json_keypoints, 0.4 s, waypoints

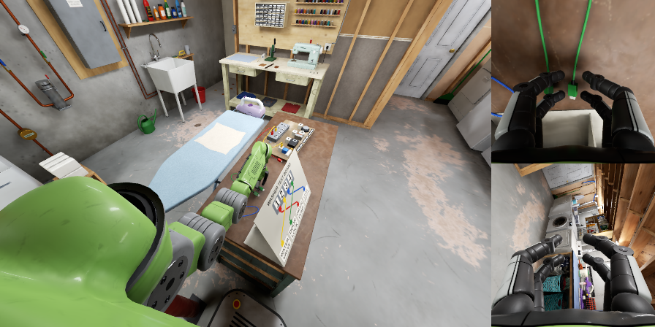R 579 -538 563, 90 -41 -11, 0 -24 97, 30, tips 18 -23 147, 18 23 147, -18 23 147, -18 -23 147. L 626 241 32, -1 0 -100, 99 -12 -1, 26, tips 18 21 146, 18 -21 146, -18 -21 146, -18 21 146. Base. Head 29 46. Camera 105 37 781, 61 33 -72, 48 -88 0
{"right": {"points": [470.5, -487.8, 576.3, 578.9, -531.5, 539.2, 579.0, -543.6, 587.7], "thumb": [18.3, -23.2, 146.7], "index": [18.4, 22.8, 146.7], "middle": [-18.4, 23.0, 146.8], "ring": [-18.4, -22.7, 146.8]}, "left": {"points": [627.4, 241.4, 152.0, 649.0, 238.8, 31.8, 603.6, 244.1, 32.3], "thumb": [18.4, 21.1, 146.3], "index": [18.4, -20.6, 145.9], "middle": [-18.4, -20.6, 145.9], "ring": [-18.4, 20.5, 146.0]}, "base": [0.0, 0.0, 0.000], "head": [0.500, 0.802]}

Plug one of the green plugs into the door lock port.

{"right": {"points": [470.6, -487.4, 576.3, 579.0, -531.1, 539.3, 579.1, -543.3, 587.9], "thumb": [18.3, -23.0, 146.0], "index": [18.4, 22.4, 146.4], "middle": [-18.4, 22.2, 146.4], "ring": [-18.4, -22.8, 147.0]}, "left": {"points": [626.7, 241.1, 132.2, 650.3, 238.9, 12.2, 603.2, 244.4, 12.2], "thumb": [18.4, 21.8, 146.4], "index": [18.4, -21.7, 146.0], "middle": [-18.4, -21.8, 146.0], "ring": [-18.4, 21.8, 146.0]}, "base": [-0.1, 0.0, 0.000]}
